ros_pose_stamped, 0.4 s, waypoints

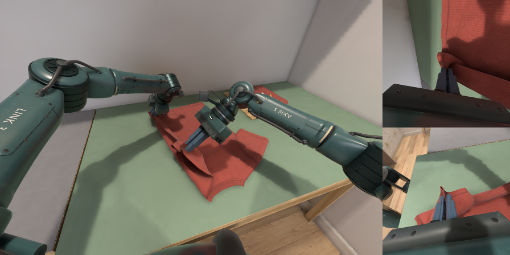R 429 88 104, -42 63 -65, 82 58 3, 4. L 655 301 52, 29 55 -78, -76 -37 -54, 3. Base. Head 11 39. Camera 113 17 438, 76 15 -63, 20 -98 0
right_pose: {position: {x: 0.4293, y: 0.0879, z: 0.1038}, orientation: {x: -0.412, y: -0.810, z: -0.205, w: 0.364}}
right_gripper: {position: 0.0044}
left_pose: {position: {x: 0.6555, y: 0.3013, z: 0.0520}, orientation: {x: -0.828, y: 0.454, z: 0.005, w: 0.328}}
left_gripper: {position: 0.0034}
base: {forward: 0.0000, left: 0.0000, turn_left: 0.000}
head: {pan: 0.199, tilt: 0.682}

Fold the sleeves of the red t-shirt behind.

right_pose: {position: {x: 0.4086, y: 0.1148, z: 0.1287}, orientation: {x: -0.408, y: -0.801, z: -0.213, w: 0.382}}
right_gripper: {position: 0.0063}
left_pose: {position: {x: 0.6458, y: 0.3142, z: 0.0584}, orientation: {x: -0.820, y: 0.462, z: 0.023, w: 0.338}}
left_gripper: {position: 0.0000}
base: {forward: -0.0001, left: -0.0001, turn_left: 0.000}
